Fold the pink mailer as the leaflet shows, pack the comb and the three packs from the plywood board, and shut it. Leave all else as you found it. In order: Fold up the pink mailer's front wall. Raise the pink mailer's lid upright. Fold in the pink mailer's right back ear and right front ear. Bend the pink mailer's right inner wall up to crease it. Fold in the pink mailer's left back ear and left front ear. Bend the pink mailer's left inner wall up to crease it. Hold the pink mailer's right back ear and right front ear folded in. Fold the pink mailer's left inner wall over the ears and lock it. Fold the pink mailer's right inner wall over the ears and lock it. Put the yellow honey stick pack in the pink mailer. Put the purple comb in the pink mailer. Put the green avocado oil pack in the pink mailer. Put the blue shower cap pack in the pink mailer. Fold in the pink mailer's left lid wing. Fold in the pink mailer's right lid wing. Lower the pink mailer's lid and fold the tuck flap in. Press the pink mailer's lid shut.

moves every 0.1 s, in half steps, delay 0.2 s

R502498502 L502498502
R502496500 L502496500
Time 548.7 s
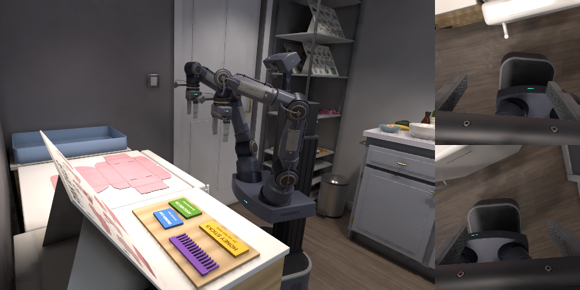C516 R470558586500600500465500594110e523531635 L505566508500600500466500594110e580531509

R502490500e500490500 L502490500e498490500
R502480500e500480500 L502482500e500480500
R502470502e500470502 L502472502e500470500
R502462502e500464500 L502462502e500464500
R502456502e500458498 L502454502e498458500
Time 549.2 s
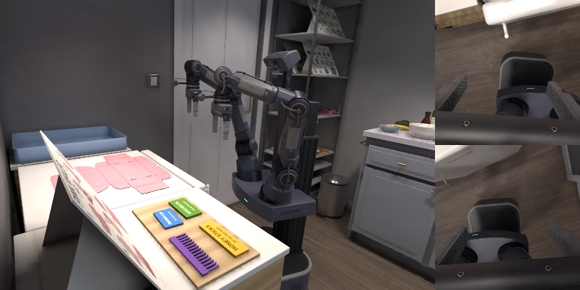C516 R470554586500600500465500594110e522527635 L505562508500600500465500594110e580527509

R502450500e498458496 L502448502e496458500
R502446500e496458494 L500446500e496456500
R502452502e498458496 L500452500e496458500
R502454502e498458498 L502454502e498458500
R502458502e498460500 L504458502e500458500
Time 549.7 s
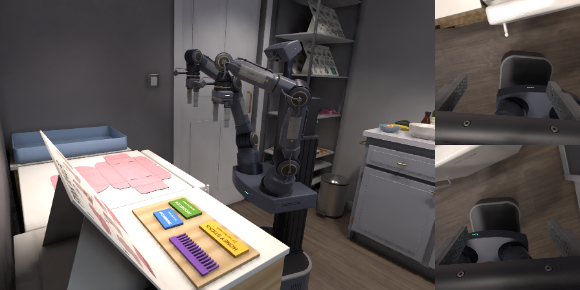C516 R470542586500600500465500594110e522518634 L505550508500600500465500594110e579518509

R502460502e500458500 L502458500e500458500
R502460500e500458500 L502458500e500460500
R502458500e500458500 L502460502e500458500
R502456502e498458498 L502456502e500456500
R502458502e500458500 L502458502e500458500
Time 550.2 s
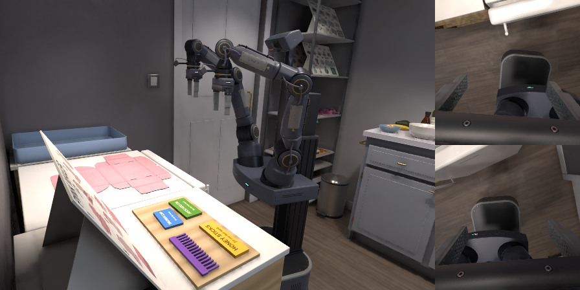C516 R470531586500600500465500594110e522507634 L505539508500600500465500594110e579507509

R502456500e498460498 L502458500e498460500
R502456500e500458498 L502458500e500458500
R502458502e500458500 L502456502e498458500
R502460502e500458502 L502458502e500458500
R502458502e498458500 L502458502e500458500
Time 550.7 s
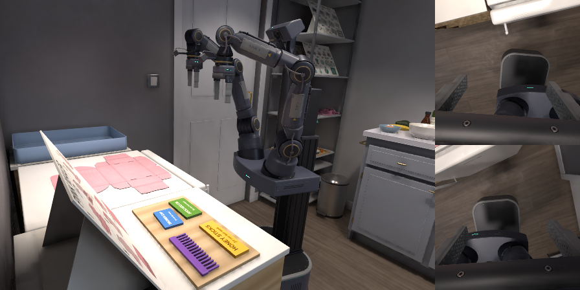C516 R470519586500600500465500594110e522493634 L505527508500600500465500594110e579493509

R502456500e500458498 L502458500e500458500
R502456500e500458498 L502456500e500458500
R502456502e498458500 L502456502e498458500
R502456502e498458500 L502454502e498456500
R502458502e500458500 L502458502e500458500
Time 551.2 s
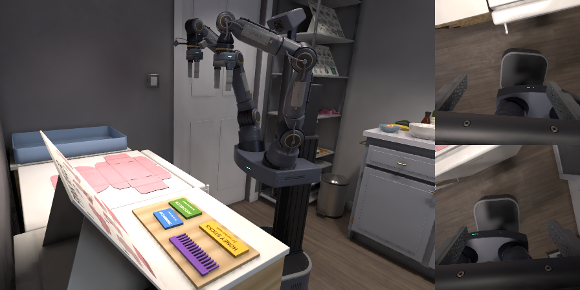C516 R470508586500600500465500594110e522482634 L505515508500600500465500594110e579482509

R502460500e500460500 L502460502e500460500
R502456500e500458498 L502456500e498458500
R502460502e500458500 L502458500e500458500
R502466502e502458504 L502466502e502458500
R502476502e502466506 L502476502e504466498
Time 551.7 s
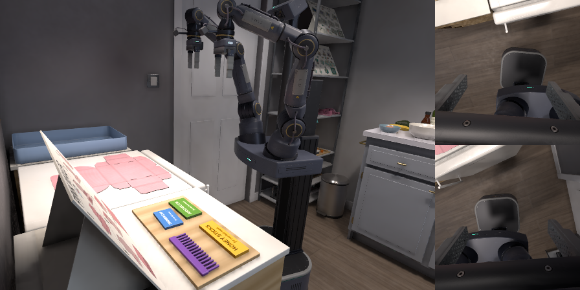C516 R470497586500600500465500594110e522471634 L505504507500600500465500594110e579471509

R502484502e502478502 L502484502e502480498
Re500494500
hold
hold
hold
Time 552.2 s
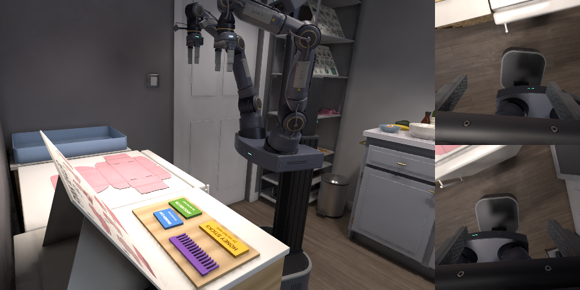C516 R470493586500600500465500594110e523466635 L505501508500600500465500594110e580466509

B502500501
B509498508
R502498500 B521495518
B534492529
B545491538
B554489546
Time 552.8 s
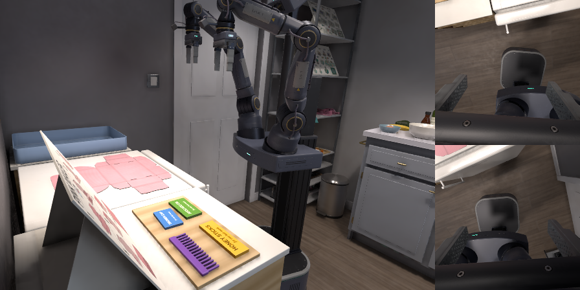C516 R467493583500600500463500593110e517466633 L504501505500600500463500593110e577466508

B560488551
B562488553
B561489552
B557490549
B549490542
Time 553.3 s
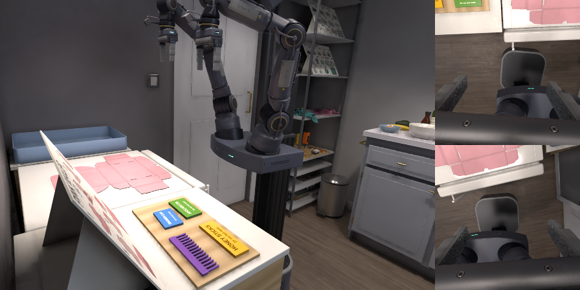C516 R437493555500600500446500584110e475466611 L488501485500600500446500584110e559466502

B538492533
B527494523
B513497511
hold
hold
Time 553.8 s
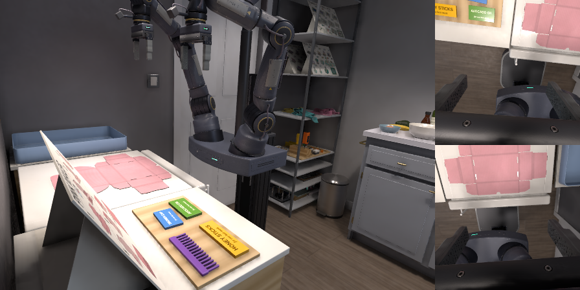C516 R422493533500600500436500577110e456466597 L481501471500600500436500577110e552466497

hold
hold
hold
hold
hold
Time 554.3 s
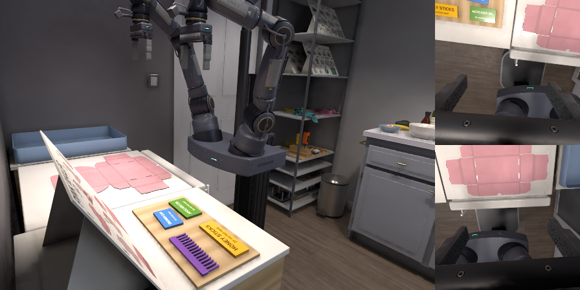C516 R421493532500600500436500577110e455466596 L481501470500600500436500577110e551466497

R494546480496478500460 L478542524500522500500
R483594456492458500460 L455588545498544500500
R477614450490450500460 L445606553498552500500
R479614450488448502500 L447604555498552502500
R481612450488448502500 L449604557498554502500
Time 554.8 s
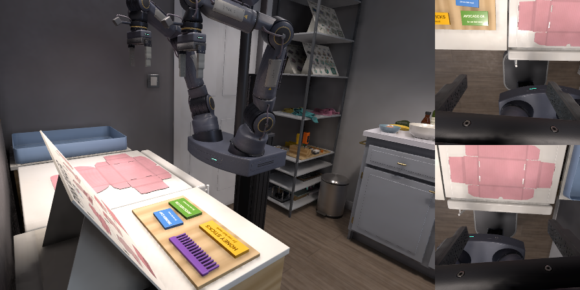C516 R419506526501600497422502563110e452467596 L474513476501600499453501588110e548466496

R483612448490448502460 L449604555498554502500
R481614448490448502460 L445604555498554502500
R481614448488448502460 L445602555500552502500
R481612450488448502460 L447604555500552502500
R481612450488448502461 L449604555498552502500
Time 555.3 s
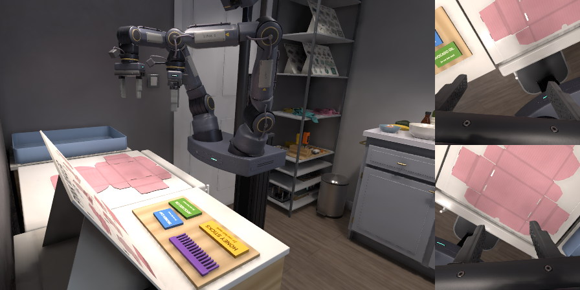C516 R414534514503599490403505524053e446470590 L461539489499600498496502600110e539467494

R481612448488448502500 L447602555498554502500
R483614448490448500500 L445604555498554502500
R481616448490448500500 L445606555498554502500
R481612450488450502500 L449604551498550502500
R483612454488452502500 L457600545498544502500
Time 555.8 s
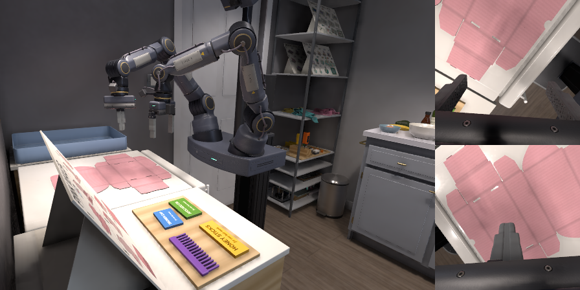C516 R409564500509598483403505476000e433481578 L447567503498600498544503590110e517474490

R487610460490458502500 L465594537500534502500
R492600474494474502500 L478580522500522502500
R498592486496486502500 L488574514500514500500
R500572496 L494564508
R502550500 L498552502500502502500
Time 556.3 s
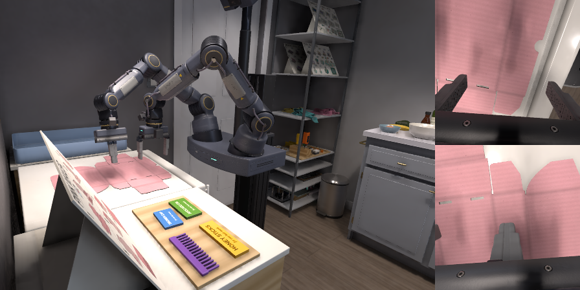C516 R404596489516597480420501440000e419503564 L436595514497600498574504568110e493489491

R502534502 L502532500
R502522502
R502514502
hold
hold
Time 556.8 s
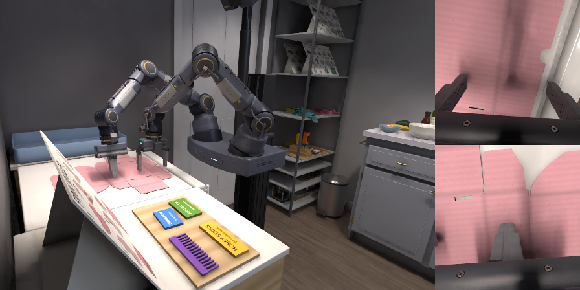C516 R404606488515597479421499439000e418506563 L435605515496600498575504566110e489492492

Le498496510
Le496486532
Le495478552
Le495478558
Le495482558
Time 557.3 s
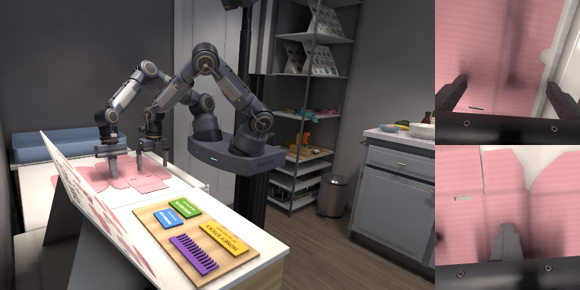C516 R404606488516597479421499439000e418506563 L435605515496600498575504566110e489491495

L502498500e497486558
Le495490556
Le495492556
Le495496554
L500508498
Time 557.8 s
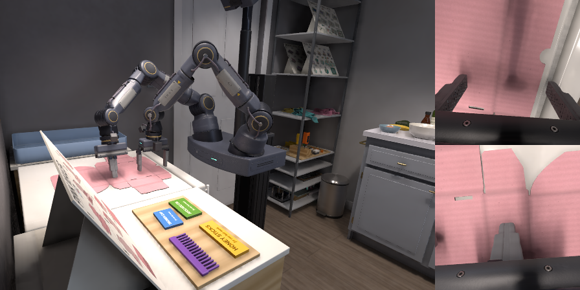C516 R404606488516597479421500439000e418507563 L435605515496600498575504566110e488486510

R502510502 L498516496
L494514492
L492504492
L488502490
L490500490
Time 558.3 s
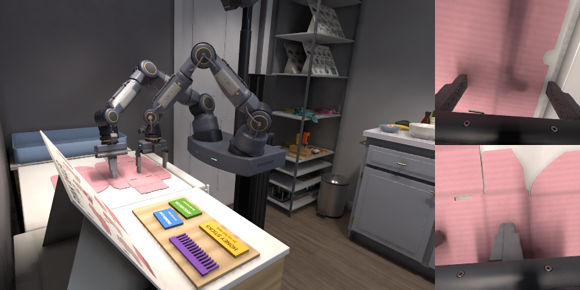C516 R404606488515597479421499439000e418507563 L434607514497600498575503566110e485487516

L494492492500500504500
R502510502 L494482494502500510500
L494480496510500518500
L496484496520502524500
L496488496524502528500
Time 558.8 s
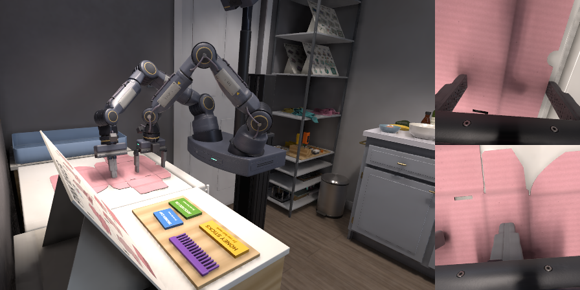C516 R404606488515596479421499439000e418507563 L433605513494600501575504566110e486487514

L496490496526502530500
L496492496526504530500
L494492496524506530500
L492490498514510524500
L492488500502512520500
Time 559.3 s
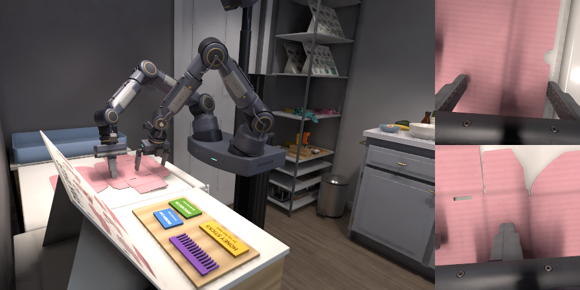C516 R404606488515596478421499439000e418507563 L433603513472593524576506565110e495486492

L492488502494514518500
L490486502492514516500
L492484502484510518500
L494480500476504524500
L498480500470500524500
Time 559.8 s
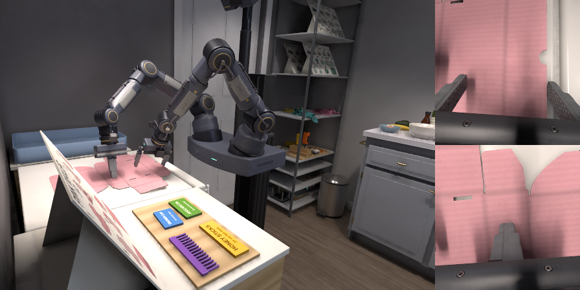C516 R404606488515597478421498439000e418507563 L432601514461588529581517556110e500489482

L498480500466496520500
L498478500464494519500
L498478500466492518500
L498480500466490518500e492484642
L498480498468486516500e496498646
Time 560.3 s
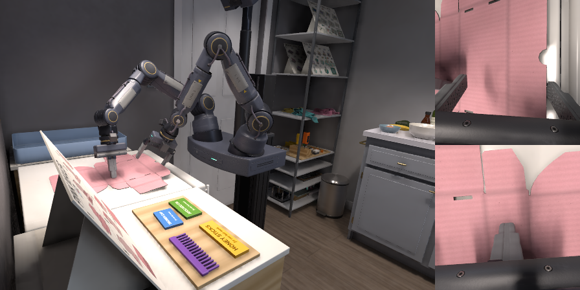C516 R404606488515596478421498439000e418507563 L432596515445583501574549547110e498477512

L500482496470484514500
L500482498470482514500
L502482498470480516500
L500482496472478518500
L500484494472478518500
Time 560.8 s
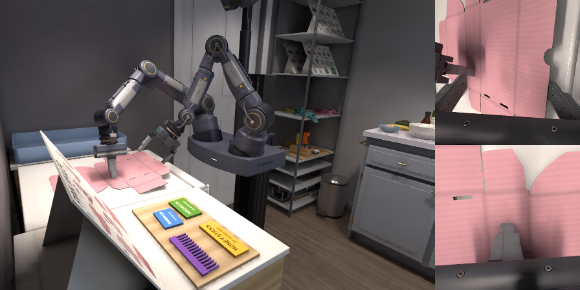C516 R404606488515596478421498439000e418507563 L433592514437572471560569540110e500481551

L500486494474478516500
L500488496484486512500
hold
L502498496498498502500
L502500498
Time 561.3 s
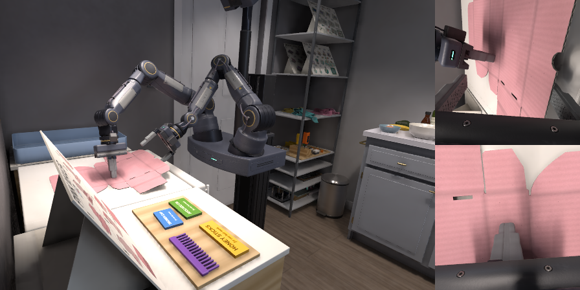C516 R404606488515596478421498439000e418507563 L433589513435558451546582535110e506496579

hold
L502498500500500500460
L500490498502500498460
L500480496504500496460
L498474494506500492500
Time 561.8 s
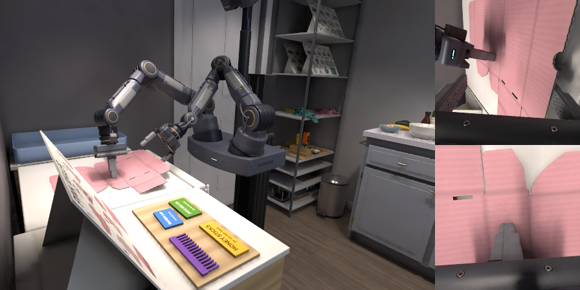C516 R404606488515596478421499439000e418507563 L432589513436558450546581536110e506496579

L494472490508500490460
L488470486508500490460
L484472484508500490460
L478472482508500490467
L472470478508500490500
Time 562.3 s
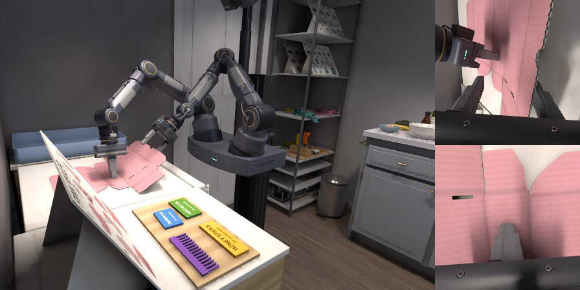C516 R404606488515596478421498439000e418507563 L431582511441566454553575540056e508489574

L472468478508500492500
L470464474506500494500
L470468474506500494500
L472474476506500494500
L482484484
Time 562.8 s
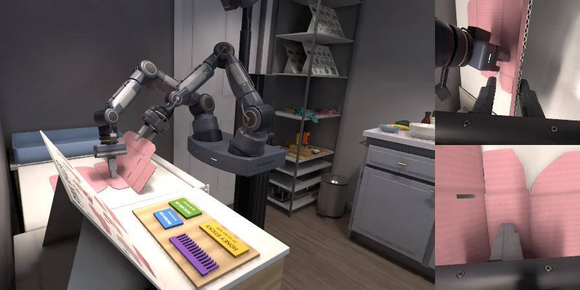C516 R404606488515596478421499439000e418507563 L423574505447574459559567546031e506483565

L494494494
hold
hold
L502498500
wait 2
L502498500500500500500
hold
L502500500
L516508510496500504500
L532522524492500508500
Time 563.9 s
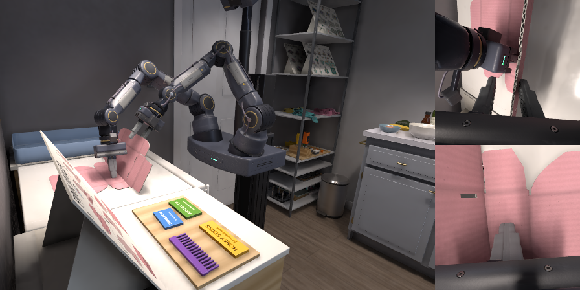C516 R404606488515596478421499439000e418507563 L420572503449577461561564547031e504482560

L544534533490500512500
R506508506 L547542537490500514500
R506480518500500496500 L546548533488500514500
R507446536498500494500 L542552531488500516500
R511436554488500490500 L538554529490500514500e491540540
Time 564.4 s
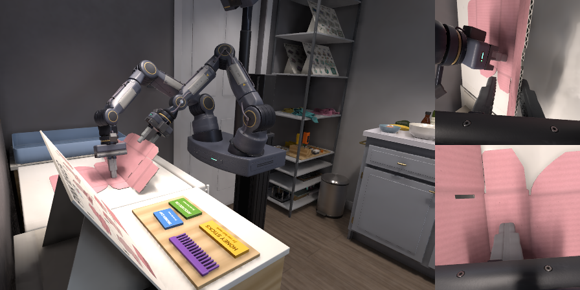C516 R404606488515596478421499439000e418507563 L428578509443570457555571543030e508485569

R523462572480500484500 L532556524492500512500e480540526
R529498568478500482500 L522558522492500508500e476542522
R533528552482500484500 L512552524496500504500e478538518
R526540530490500490500 L508534516498500502500e484524510
R518538510
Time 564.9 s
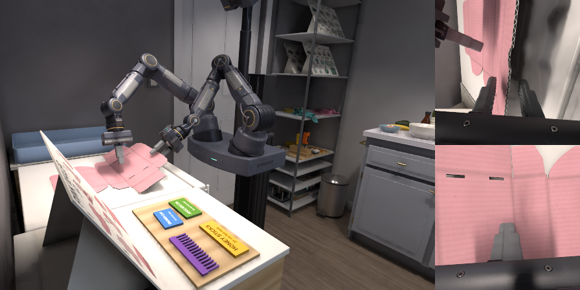C516 R409598504526590466421500439000e413499585 L436595517435558450546582535030e505499581

R510530500 L504502500
R506522500 L502498500
R504520500500500500500 L494490496506500494500e500484486
R504518500 L486480488512500488500e500464468
L478474482510500490500e497464464
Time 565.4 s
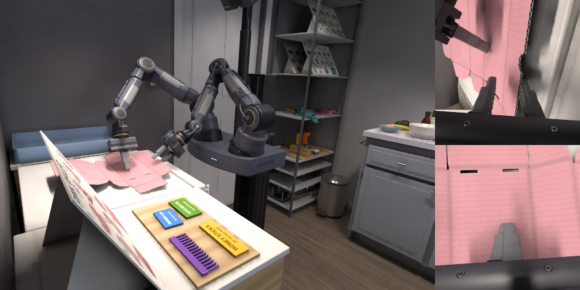C516 R411604506529588462421500439000e410503586 L437598518436558450546581535031e504498580

L472474478e494478472
L470478476e486490476
L468484474e480494476
L466490473e476500476
L466496474e472504476
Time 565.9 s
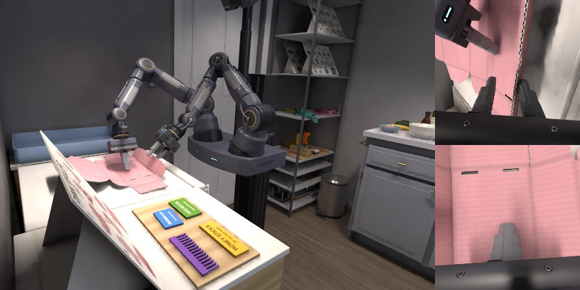C516 R411605506528588462420499439000e410503586 L432593514440565454552576540031e502493574

L470504476e470506476
L476510478e470510478
L482512482e474512482
L486512486e478510486
L492508490e486508490
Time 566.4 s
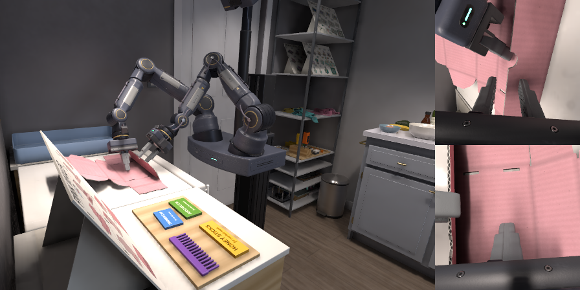C516 R411605506528588462420499439000e410503586 L424594509440565454551576540030e496494568

Le494504496
hold
hold
L508490502498502500540
L516478506498502500540
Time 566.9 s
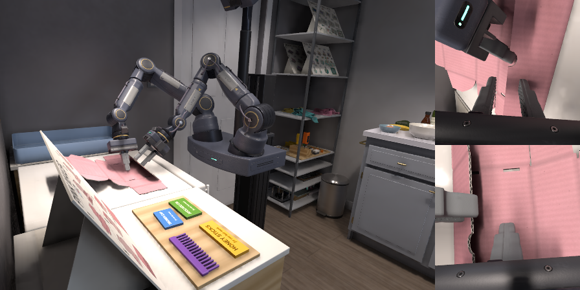C516 R411605506528588462420499439000e410503586 L422595507439565454551576540030e493495566

L520464510500502502540
L522454506502500500540
L536442485508500492540
L547440457518500482531
L551468427532502468500
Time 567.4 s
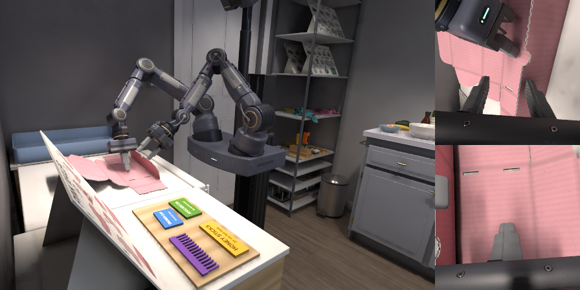C516 R411605506528588462421499439000e410503586 L427587509439566455553575540056e500490567

L551498407541502457500
L547514399545502453500e486472334
L545522403545504453500
L535540421539504461500
L523560436534502470500
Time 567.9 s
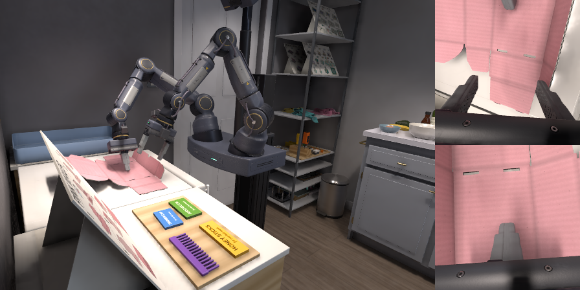C516 R411605506528588462420499439000e410503586 L439584487467593483573537557080e504473532

L511574454526502478500
L505576464522504484500e441564433
L502562478514502490500e453554455
R502502504 L502548486508500494500e470540468
R486468512502502498500 L502534494
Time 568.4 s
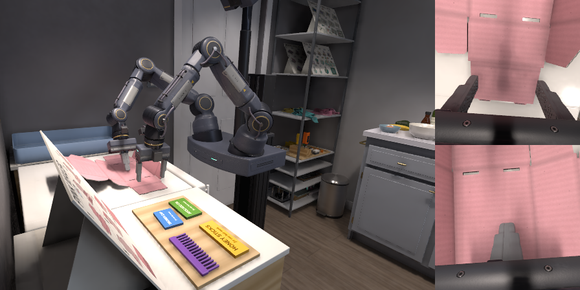C516 R411605506528588462420499439000e410503586 L443602473490599510580502560080e488487504

R460426519500508498500 L502522498
R430412517496524494500 L502512502500500500500
R406424513492542488500
R392442508490554484500
R384452506488562480500
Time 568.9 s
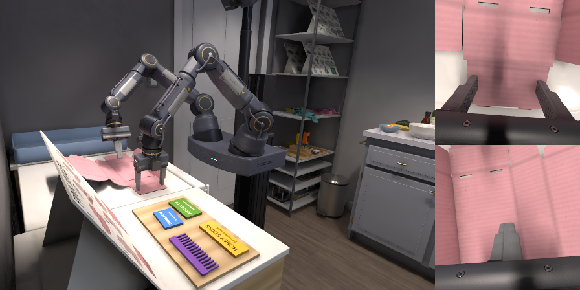C516 R397590510525586455411502454000e412497595 L443606472492599511580500560080e486490501

R382460506488566480500
R384464504488564480500
R390474492488562476500
R398490479490560470500
R407508461489558462500
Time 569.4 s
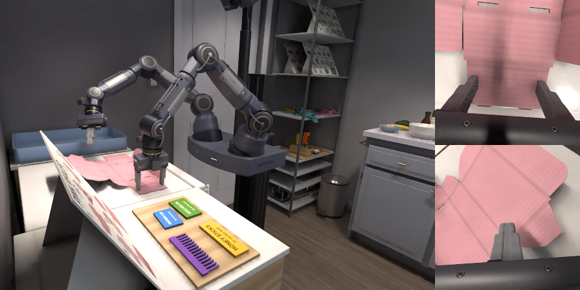C516 R369580511511577437401516504000e411499600 L443606472492599511580500560080e486490501

R423524449489552458500
R433542441489548458500
R443554441491542462500
R471568450494526478500
R497576460498510492500
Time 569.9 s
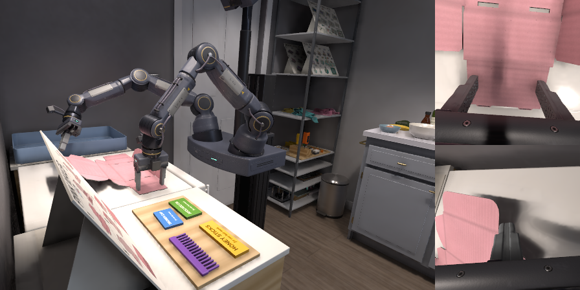C516 R346586499504569427427551545000e403516588 L443606472492599511580500560080e486490502

R519560458
R531532456
R532488476
R526448500
R528418520502496498500
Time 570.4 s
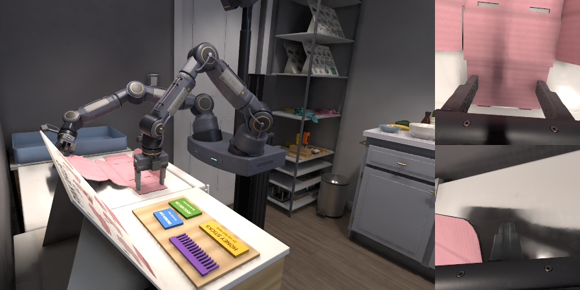C516 R348600488503567426434557549000e402531578 L443606472492599511580500560080e486490502

R540410527504494496500
R548414533506492494500
R557418539506492492500
R565426547506490492500
R573434551506490494500
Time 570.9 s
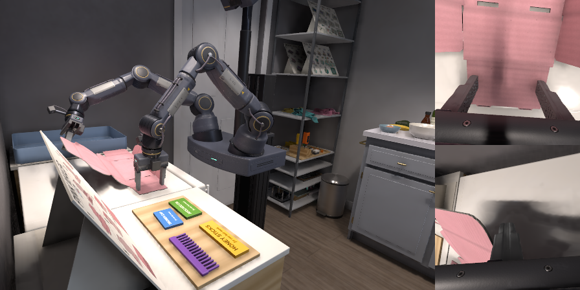C516 R359577495509570429434558548000e407508587 L443606472492599511580500560080e486490501

R577448553506486502500
R583460557508480510500
R587472557510472520500
R591478555510466532500
R593488547511464536500
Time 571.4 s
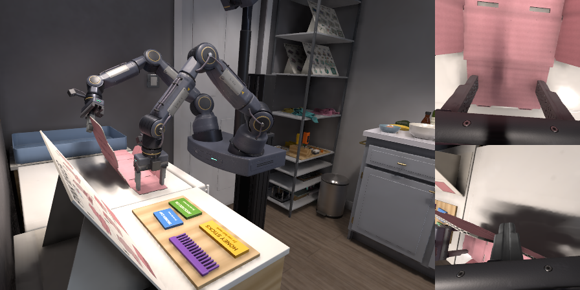C516 R379564510515575435424550541000e420488601 L443606472492599511580500560080e486490501

R599494541513464536500
R603504535513464536500
R604514526513462536500
R604526522514462534500
R598534519512464532500
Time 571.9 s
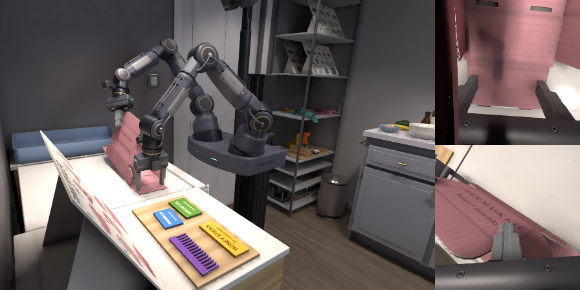C516 R404563522507585447403518516000e437474610 L443606472492599511580500560080e486490501

R586538521510472524500
R576542523508480516500
R562546521504490508500
R548542519
R530528512
